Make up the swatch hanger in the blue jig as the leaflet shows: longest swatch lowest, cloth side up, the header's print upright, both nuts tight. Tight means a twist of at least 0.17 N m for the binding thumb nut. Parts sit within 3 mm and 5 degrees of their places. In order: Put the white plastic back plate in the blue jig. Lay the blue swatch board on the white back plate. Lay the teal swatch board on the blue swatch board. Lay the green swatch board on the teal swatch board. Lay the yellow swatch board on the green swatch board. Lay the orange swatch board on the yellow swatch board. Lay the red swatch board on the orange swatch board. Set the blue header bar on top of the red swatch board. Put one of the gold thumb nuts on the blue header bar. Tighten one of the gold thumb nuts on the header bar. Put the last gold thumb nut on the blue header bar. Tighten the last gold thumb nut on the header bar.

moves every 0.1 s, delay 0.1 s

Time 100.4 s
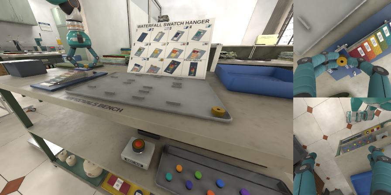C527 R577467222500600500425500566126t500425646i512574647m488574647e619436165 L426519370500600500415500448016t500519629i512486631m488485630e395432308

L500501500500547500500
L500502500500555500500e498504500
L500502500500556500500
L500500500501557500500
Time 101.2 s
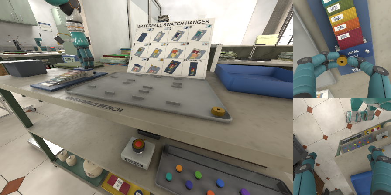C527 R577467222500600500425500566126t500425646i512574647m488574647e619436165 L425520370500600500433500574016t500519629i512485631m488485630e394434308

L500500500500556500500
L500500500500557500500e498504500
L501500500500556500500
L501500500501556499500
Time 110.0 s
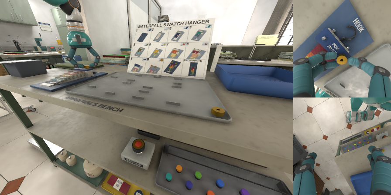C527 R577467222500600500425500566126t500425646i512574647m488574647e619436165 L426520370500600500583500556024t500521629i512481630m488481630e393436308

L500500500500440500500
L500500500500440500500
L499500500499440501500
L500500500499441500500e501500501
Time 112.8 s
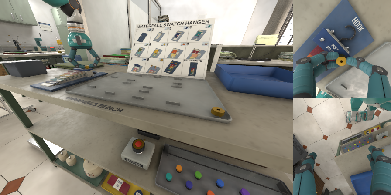C527 R577467222500600500425500566126t500425646i512574647m488574647e619436165 L426520370500600500595500532016t500517629i512484630m488485630e394436308

L500500500501560500500
L500500500501560500500
L499500500500560500500e498504500
L499500500500560500500
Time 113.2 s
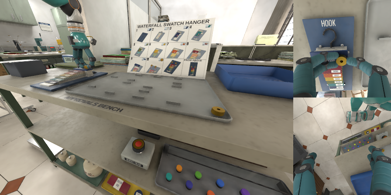C527 R577467222500600500425500566126t500425646i512574647m488574647e619436165 L426520370500600500584501446016t500517629i512484630m488485630e393436308

L500500500500561500500
L499500500500560500500
L499500500500556499500e498504499
L500500500500535499500
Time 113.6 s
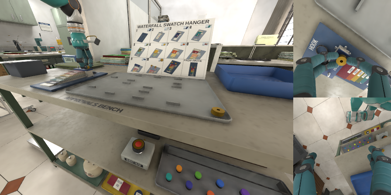C527 R577467222500600500425500566126t500425646i512574647m488574647e619436165 L426521370499600500510500401016t500517629i512484630m488485630e393437308

L500499500500513500500
hold
L500500500
L500500500500495500500t500496498i500503499m500502499
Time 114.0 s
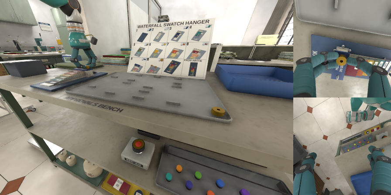C527 R577467222500600500425500566126t500425646i512574647m488574647e619436165 L426520370500600500478500402016t500517629i512484630m488485630e392438307

L500499500500475500500t500499500i500501500m500501500
L500498500500453500500t500501500i500499500m500499500
L501498500500442500500t500502500i500498500m500498500e500499500
L501498500500440500500t500503499i500497499m500497499
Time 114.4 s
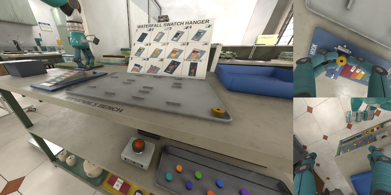C527 R577467222500600500425500566126t500425646i512574647m488574647e619436165 L426520370500600500515500401018t500518630i512484631m488484631e393437307

L500498501499439500500
L500500500499440500500i500498500e501500501
L501500500500441500500m500499500
L500500500500440500500
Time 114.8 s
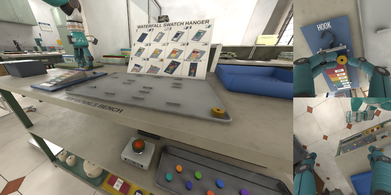C527 R577468222500600500425500566126t500425646i512574647m488574647e619436165 L426520370500600500587500450023t500521629i512481630m488481630e393437308

L499500501500439500500m500499501
L500500501500440500500e501499501
L500500500499440500500
L500500500499440500500
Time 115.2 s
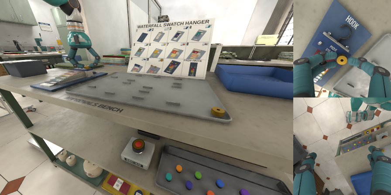C527 R577467222500600500425500566126t500425646i512574647m488574647e619436165 L426520370500600500593500536024t500521629i512481630m488480630e393436308

L500500500499440501500e501499501
L500500500500441501500
L500500500500440500500
L499500500500440500500e501499500
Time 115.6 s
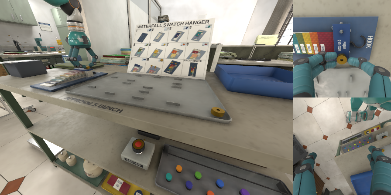C527 R577468222500600500425500566126t500425646i512574647m488574647e619436165 L426520370500600500530500595024t500521629i512481630m488480631e394435308

L499500501500440500500
L500500500500440500500
L500500499499440500500e501498500
L500501499499439500500
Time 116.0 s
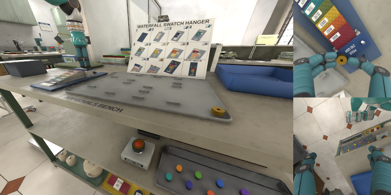C527 R577467222500600500425500566126t500425646i512574647m488574647e619436165 L426520371500600500445500583024t500521629i512481630m488480631e394434308

L500501500500440500500
L500501500500440500500t500496501i500504501m500504500e500499500
L500501500500440500500t500495501m500505500
L500502500500449500500t500495500i500505500m500505500
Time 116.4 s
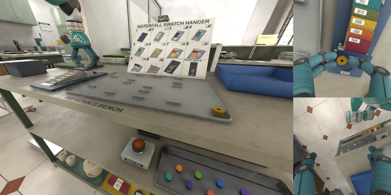C527 R577467222500600500425500566126t500425646i512574647m488574647e619436165 L425520370500600500400500508023t500521629i512481630m488480631e395433308

L500502499499490500500t500499499i500500499m500500499
L500500500500534500500t500496496i500503497m500503497
L500500500500556500500t500492495i500506496m500506496e498504500
L500500501500560500500
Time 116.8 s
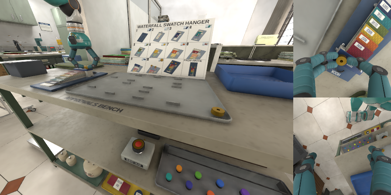C527 R577467222500600500425500566126t500425646i512574647m488574647e619436165 L425520370500600500400500490018t500518629i512483630m488483630e395433308

L501500501500560500500t500492496i500507497
L500499500501560500500t500493496i500506497e498503499
L500499500501561500500t500492496i500508497m500508497
L501499500500560500500
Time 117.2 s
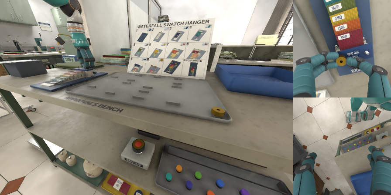C527 R577467222500600500425500566126t500425646i512574647m488574647e619436165 L425521370500600500431500572015t500517628i512485630m488484629e395434308

L501500500500560500500i500507498m500507498
L501500500500559500500t500493497i500506498e498504500
L500499500500560500500i500505498m500506498
L500500500500560500500t500494497m500505498
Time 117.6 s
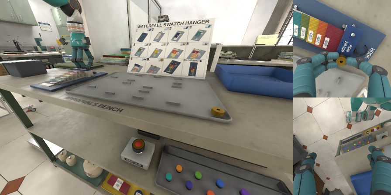C527 R577467222500600500425500566126t500425646i512574647m488574647e619436165 L426521370500600500512500599015t500517629i512485630m488484630e394435308

L500500500500560500500i500504498
L500500499501560499500t500495498e497504498
L500500499501561499500m500504498
L500500499500560500500
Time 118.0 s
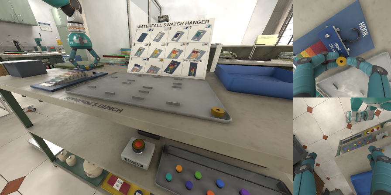C527 R577468222500600500425500566126t500425646i512574647m488574647e619436165 L426521370500600500585500552015t500517629i512485630m488484630e394436308

L500500500500560500500i500503498
L500500500500560500500t500495498i500503499e498504499
L499500500501561500500
L499500500500559500500
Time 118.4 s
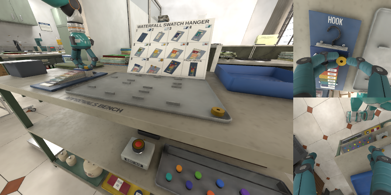C527 R577467222500600500425500566126t500425646i512574647m488574647e619436165 L426521370500600500597500477016t500517629i512485630m488484630e393437308

L499500500500560500500
L499500500500560500500e498503499
L499500500500560499500
L499500500500556499500
